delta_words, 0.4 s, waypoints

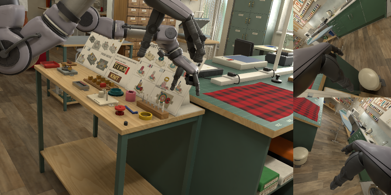R 58 107 596, 1 100 0, 99 -1 11, 96, tips 15 -12 123, 26 105 124, 5 106 125, -16 106 122, -40 102 103. L 192 333 1071, 5 100 -1, -92 5 39, 67, tips 15 11 123, 25 -99 126, 5 -44 74, -11 -40 66, -27 -38 60. Base. Camera 496, 3 33 94, 100 -9 0

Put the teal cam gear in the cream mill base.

R right 0 tipleft 1t500500500i500500500r500500500 L left 70 down 20 away 70 tipaway 0 close 14t500489501i500507500m500500500r500501500l500500500 B500500500
